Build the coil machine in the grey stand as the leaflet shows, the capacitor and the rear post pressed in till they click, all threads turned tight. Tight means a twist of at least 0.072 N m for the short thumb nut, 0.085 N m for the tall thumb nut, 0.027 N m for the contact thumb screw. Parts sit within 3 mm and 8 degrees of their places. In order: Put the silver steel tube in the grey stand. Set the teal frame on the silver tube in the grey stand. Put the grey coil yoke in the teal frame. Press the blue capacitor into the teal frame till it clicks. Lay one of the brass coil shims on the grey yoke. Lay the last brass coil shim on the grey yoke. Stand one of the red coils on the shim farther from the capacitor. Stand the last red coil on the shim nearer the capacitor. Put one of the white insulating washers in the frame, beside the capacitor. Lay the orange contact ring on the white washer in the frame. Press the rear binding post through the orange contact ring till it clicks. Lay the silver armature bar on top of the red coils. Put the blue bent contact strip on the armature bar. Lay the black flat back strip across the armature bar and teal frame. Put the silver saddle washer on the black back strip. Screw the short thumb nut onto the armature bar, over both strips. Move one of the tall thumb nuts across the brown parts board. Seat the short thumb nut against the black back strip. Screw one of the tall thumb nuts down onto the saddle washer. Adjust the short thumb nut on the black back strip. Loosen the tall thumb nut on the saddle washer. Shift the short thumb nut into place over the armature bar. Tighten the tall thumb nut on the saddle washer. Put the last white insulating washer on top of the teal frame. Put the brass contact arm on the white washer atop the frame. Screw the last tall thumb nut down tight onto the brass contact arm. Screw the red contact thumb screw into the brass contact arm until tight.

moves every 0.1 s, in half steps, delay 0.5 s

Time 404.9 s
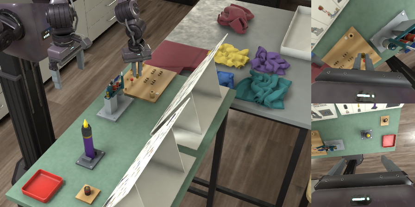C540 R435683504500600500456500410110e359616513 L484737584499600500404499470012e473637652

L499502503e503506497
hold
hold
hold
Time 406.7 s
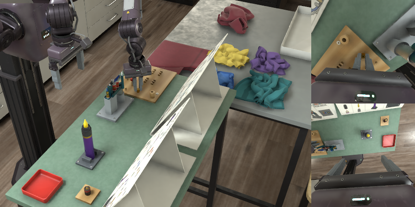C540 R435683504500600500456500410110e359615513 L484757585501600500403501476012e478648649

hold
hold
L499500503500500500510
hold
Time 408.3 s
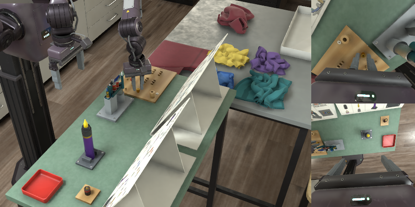C540 R435683504500600500456500410110e359616513 L484755585500600500403500476022e478647649

L470414470500534500500e468456479
L460426458500534500500e466462465
L450440449503534501500
L443464440500534500500
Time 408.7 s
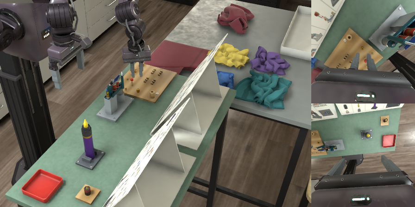C540 R435683504500600500456500410110e359615513 L483735584500600500401500484022e474638653

L440486435500532500500
L445508444500526500500
L455528456498520501500
L473536473498512501500e497514463
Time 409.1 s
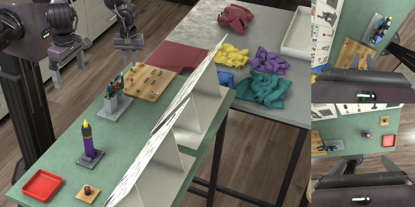C540 R435683504500600500456500410110e359615513 L476718576500600500400500509022e467628650

L488532489
L496522499500502500500
L497508503
hold
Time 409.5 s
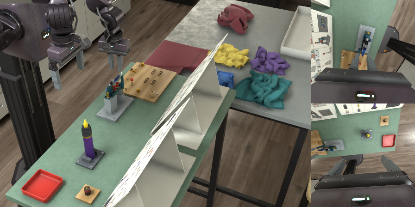C540 R435683504500600500456500410110e359615513 L465715563500600501404500529022e461626637

hold
L499506503
L499514503
L499516503
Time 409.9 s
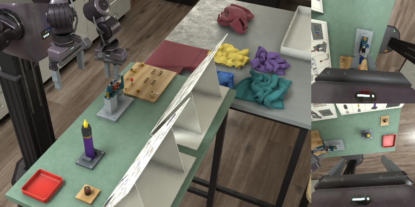C540 R435683504500600500456500410110e360615513 L461722559500600501406499535022e461629632

L499514503
L499508503
hold
hold
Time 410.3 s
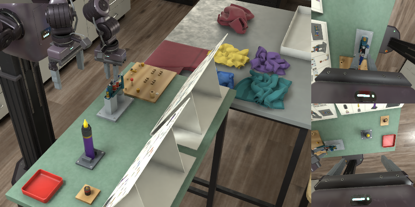C540 R435683504500600500456500410110e359615512 L461723559500600500406500535022e461629631

L499498504498500501486
hold
hold
hold
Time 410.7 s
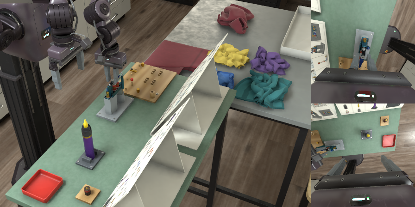C540 R435683504500600500456500410110e359615512 L461726559500600501406499535022e462630630

hold
hold
hold
L499500503500500500496
hold
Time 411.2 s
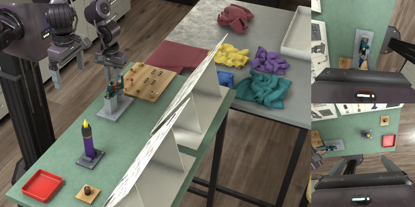C540 R435683504500600500456500410110e359615512 L461726559499600500406499535019e462631631

L499500503500500500504
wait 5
L501500502
hold
L503500501
L504500501
L504500499
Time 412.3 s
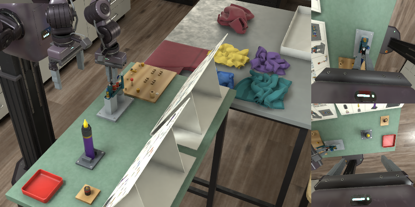C540 R435683504500600500456500410110e359615512 L461726559499600500406499535011e462631631

L504500499
hold
hold
hold
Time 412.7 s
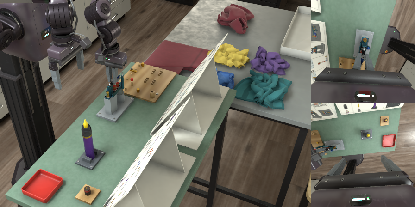C540 R435683504500600500456500410110e359615512 L461726558499600500406499535011e462631631

L499502503499486498490
L499502503499472498500
L499502503499466498500
L499502503500464500500
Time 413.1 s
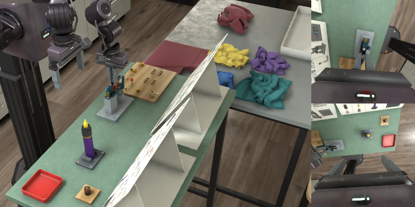C540 R435683504500600500456500410110e360615512 L462726558499600500407499535011e462631630

L501502502500464500500
L501502504499468498500e504506499
L501504504499480498500
hold
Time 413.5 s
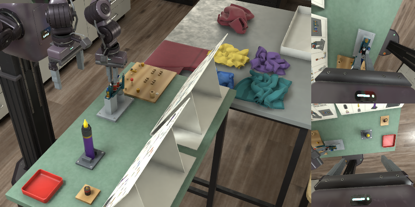C540 R435683504500600500456500410110e360615512 L461726558500600500403500523011e463631630

hold
hold
hold
L503502501
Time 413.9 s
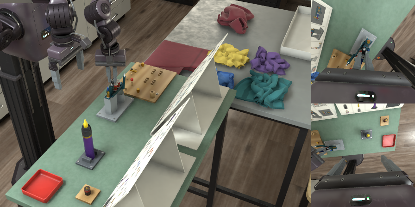C540 R435683504500600500456500410110e360615512 L461725558500600500400500500011e464633631

L504502501
hold
L504502501
hold
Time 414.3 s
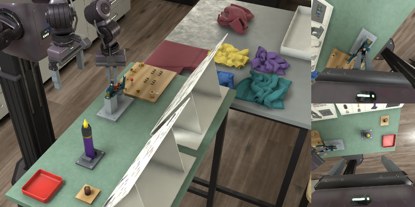C540 R435683504500600500456500410110e360615512 L461726558499600500400499498011e464633631

L506502500
hold
hold
hold
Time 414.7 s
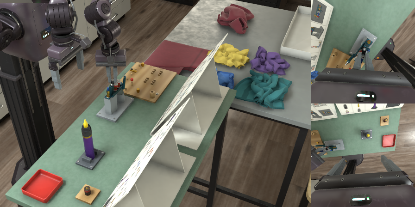C540 R435683504500600500456500410110e360615512 L461725558499600500400499498011e464633630

hold
L501502502
L497500505499500498500
L495500506499504498500
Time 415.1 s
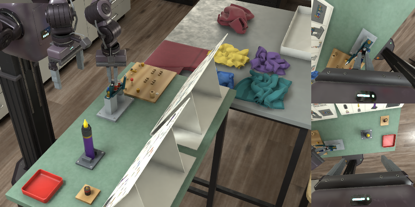C540 R435683504500600500456500410110e360615512 L461725558499600500400499498011e464633630

L495498506500510500500
L494498506500514500500
L494498506500518500500
L493498504500522500500
L497498503500522500500
L501498502500522500500
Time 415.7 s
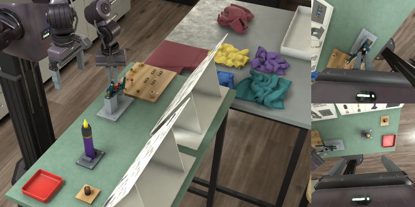C540 R435683504500600500456500410110e360615512 L461725558500600500400500500011e464633631

L503498501498522501500
L503498501498522501500e491492499
L501498504500518500500
hold
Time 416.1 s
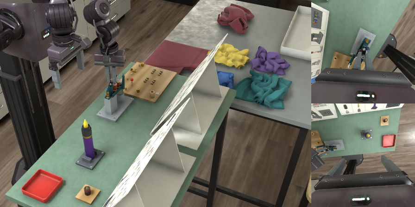C540 R435683504500600500456500410110e359615512 L460725559500600500401500513011e464632631

hold
hold
L499500503500498500500
L499498503501494497500
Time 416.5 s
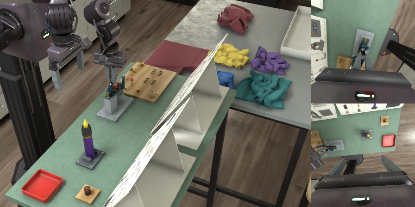C540 R435683504500600500456500410110e360615513 L460725558499600500405499530010e462631631

L497498505505494496500
L495498506508494498500
L495498504510496497500
L497496503511498496500
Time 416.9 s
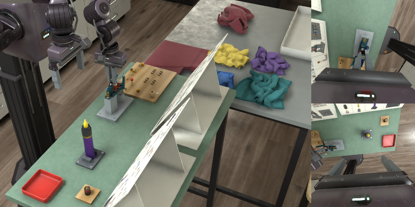C540 R435683504500600500456500410110e359615513 L461725558499600500406499533010e462630631

L497498505510500497500
L497500505
hold
hold
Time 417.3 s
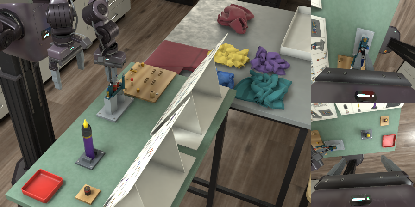C540 R435683504500600500456500410110e360615513 L460725559501600503405500530010e460630628

hold
hold
hold
L499498503500502500500
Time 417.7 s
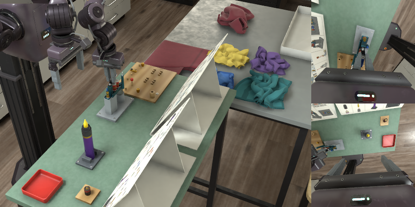C540 R435683504500600500456500410110e359615513 L460725559503599510404500529010e457630624

L501498504500508500500
L503498503500514500500
L503498501500516500500
L503498501500516500500
L501498502500516500500
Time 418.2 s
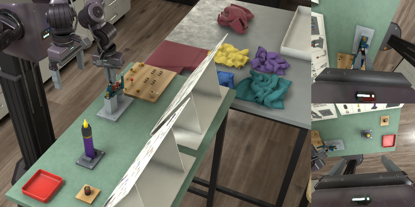C540 R435683504500600500456500410110e360615513 L460725559503599510404500529010e457630624

L501500504499512498500
L501500504497506499500
L499500503
L499502503500500500500
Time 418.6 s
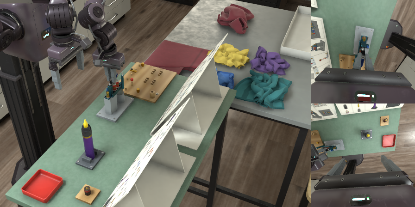C540 R435683504500600500456500410110e360615513 L460725559503599510407499537010e457629624

hold
hold
hold
L499498503500500500510
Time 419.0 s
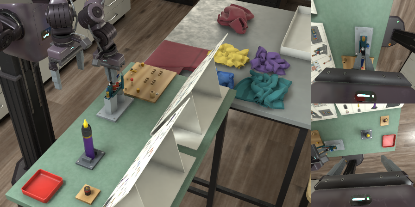C540 R435683504500600500456500410110e360615513 L461725559505599509411500545010e456629624

L499498503500500500508
hold
hold
hold
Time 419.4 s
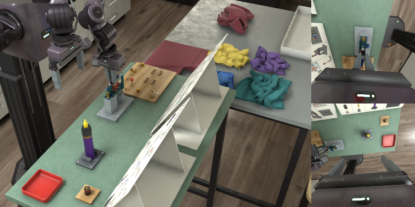C540 R435683504500600500456500410110e360615513 L461726559505599509411500545010e456629624

hold
L499496504
L499490504
L499484503496500501504
L499480503491500505500
L499480503489500506507
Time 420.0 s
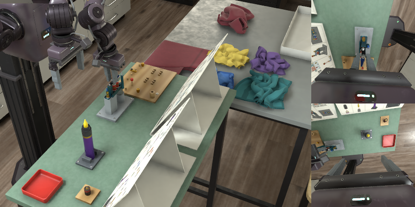C540 R435683504500600500456500410110e360615513 L461726559505599509411500545018e456629624

L499482503487500506500
L499488503491500505500
hold
hold
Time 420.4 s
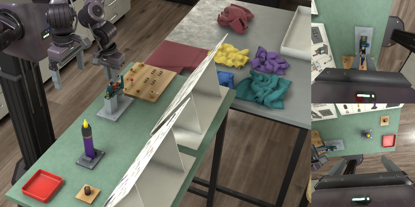C540 R435683504500600500456500410110e360615513 L461724559504600508411500545018e456628625

hold
hold
hold
L499498504498500501500
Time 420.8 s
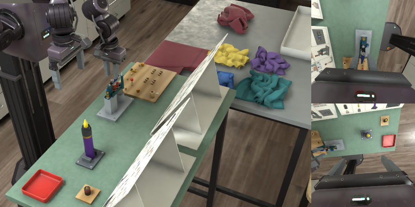C540 R435683504500600500456500410110e360615513 L461720559500600500411500545025e460627632

hold
hold
hold
hold
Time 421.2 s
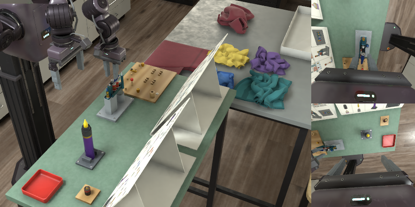C540 R435683504500600501456500410110e359615513 L461720558500600500411500545025e460628632

L506484511500498500500
L515470520500492500500
L532468540500476500500e503486535
L546478559500460500500e513492548
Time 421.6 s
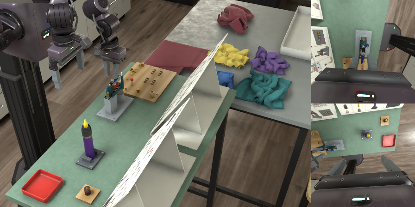C540 R435683504500600500456500410110e359615513 L461720558500600500411500545025e460628632

L555496567500448500500
L556514564500440500500
L550532558502436499500
L541546550502436499500
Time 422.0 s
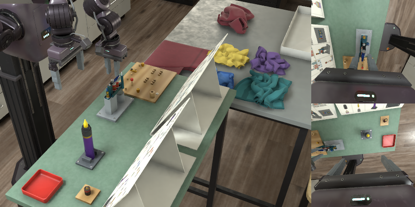C540 R435683504500600500456500410110e359615513 L462718559500600500410500544025e460626634

L532558540499436498500e531538524
L525568534499436498500e528540516
L519578526500440500500
L512584519500444500500
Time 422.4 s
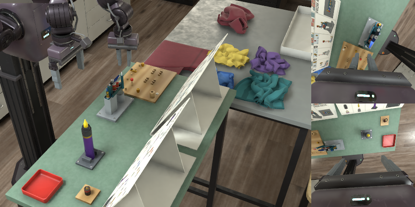C540 R435683504500600500456500410110e360615513 L474716573499600499400499506025e465627647

L508580512500458500500
L502570508500476500500
L499554503499490498500e510528486
L497538503e505516490
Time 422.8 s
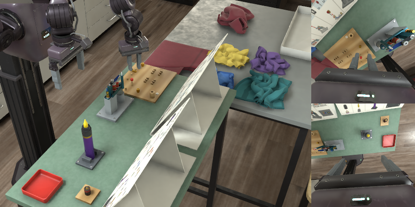C540 R435683504500600500456500410110e359616513 L482729582500600500409500458025e472635653

L496520501
L499506503500500500500
hold
hold
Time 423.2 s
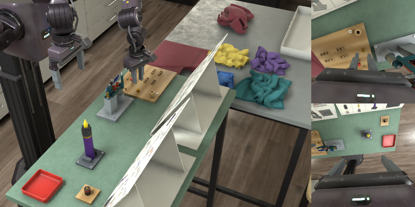C540 R435683504500600500456500410110e359616513 L484745585499600500426500432025e478647653

L499508503
L501518502
L501520502
L498516501
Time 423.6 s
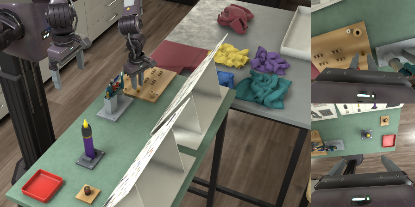C540 R435683504500600500456500410110e359616513 L484752585500600500428500430025e479649651

L498508501
hold
hold
L497498503500500500484
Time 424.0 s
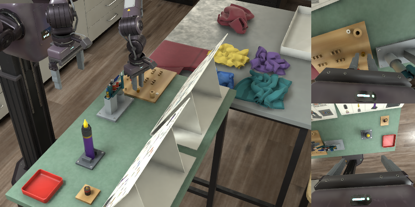C540 R435683504500600500456500410110e359616513 L484754585500600500428500430025e479650651

hold
hold
hold
hold
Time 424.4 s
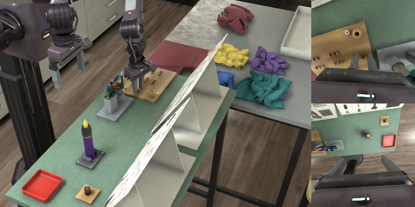C540 R435683504500600500456500410110e359616513 L484757584500600500428500430025e479652650

hold
hold
L499500503498500501497
L499500503498500501497
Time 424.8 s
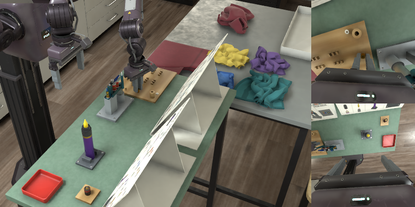C540 R435683504500600500456500410110e359616513 L484757585500600500428500430013e479652650

L499500503500500500497
L499500503500500500497
L499500503500500500505
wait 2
L499478503499500498490
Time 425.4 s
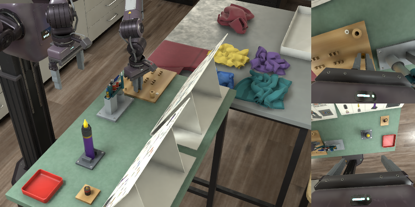C540 R435683504500600500456500410110e359616513 L484757585500600500428499430013e480652651

L499454503
L499430503e488462508
L496416501e483454507
L494406495e480456504
L491406490e479458500
L484406482e476458491
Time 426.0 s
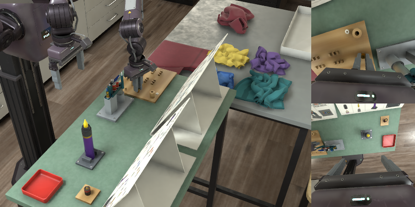C540 R435683504500600500456500410110e359616513 L484756585500600500428500430012e479651651

L475412474e473458479
L465422461e463452463
L455434449e462456451
L447456439e469476441
